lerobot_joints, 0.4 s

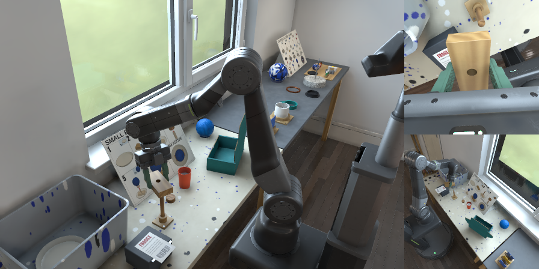R joints -22 28 88 11 75 41, 454 135 236, -24 10 -97, -39 -92 0, 54. Torso joints 426. Base. Camera -146 806 976, 46 -72 -52, -84 -55 2
{"j1.pos": -22.2, "j2.pos": 28.5, "j3.pos": 88.0, "j4.pos": 10.8, "j5.pos": 74.5, "j6.pos": 41.0, "grip.pos": 49, "t1.pos": 426.0, "forward.pos": 0.0, "left.pos": 0.0, "turn_left.pos": 0.0}

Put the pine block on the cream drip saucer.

{"j1.pos": -28.1, "j2.pos": 36.4, "j3.pos": 72.5, "j4.pos": 13.4, "j5.pos": 78.2, "j6.pos": 60.0, "grip.pos": 40, "t1.pos": 426.0, "forward.pos": 0.0, "left.pos": -0.2, "turn_left.pos": 0.0}
